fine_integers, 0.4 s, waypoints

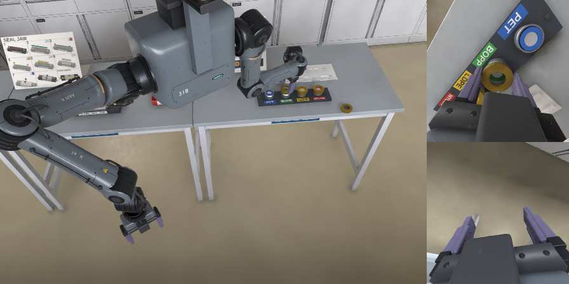R 322 -382 259, 0 0 -100, 0 -100 0, 94. L -111 588 71, 0 -9 -100, -100 -4 0, 57. Base. Camera 870 -381 1265, -57 29 -77, 52 85 -6
32188,-38191,25857,31415,3,0,9400,-11059,58799,7097,22155,-21383,993,5670,0,0,0

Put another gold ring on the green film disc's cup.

32208,-38161,25854,31418,4,1,9400,-10967,58856,5560,22147,-21382,976,4876,0,0,0
